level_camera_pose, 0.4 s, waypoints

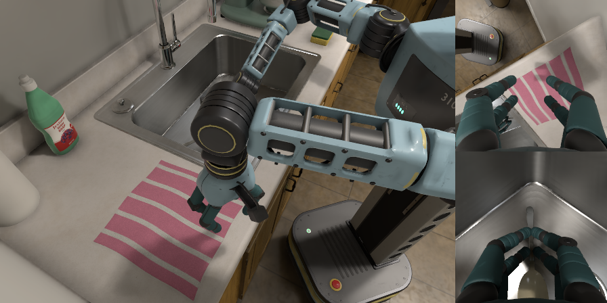R -86 723 673, -62 76 -19, -29 0 96, 0, tips 19 -6 131, 19 7 131, -19 10 131, -19 -9 131. L -3 463 250, 0 100 0, -85 0 -53, 45, tips 19 31 131, 19 -30 131, -19 -30 131, -19 30 131. Camera 775, 0 77 64, 100 0 0
R478681418438576481471500596000t500500500i500500500m500500500r500500500 L499616312500600500415500447045t500500500i500500500m500500500r500500500

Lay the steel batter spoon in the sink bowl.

R478682418439577482471499596000t500502499i500496498m500495498r500506498 L499616312500600500418500443045t500500499
